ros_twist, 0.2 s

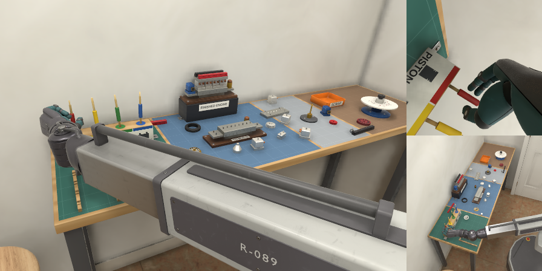R 752 503 108, 95 -30 -12, 30 95 0, 28, tips 15 26 122, 24 69 123, 6 69 123, -8 31 78, -19 32 70. Base. Camera -29 282 475, 86 -18 -48, -18 -98 4

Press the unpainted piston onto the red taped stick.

twist: {linear: {x: -0.012, y: 0.003, z: 0.003}, angular: {x: 0.00, y: 0.00, z: 0.00}}
gripper: {position: 0.028}
thumb: {thumb_x: 0.000, thumb_y: 0.000, thumb_z: 0.000}
index: {index_x: 0.000, index_y: 0.000, index_z: 0.000}
middle: {middle_x: 0.000, middle_y: 0.000, middle_z: 0.000}
ring: {ring_x: 0.000, ring_y: 0.000, ring_z: 0.000}
little: {little_x: 0.000, little_y: 0.000, little_z: 0.000}
cmd_vel: {linear: {x: 0.000, y: 0.000}, angular: {z: 0.00}}
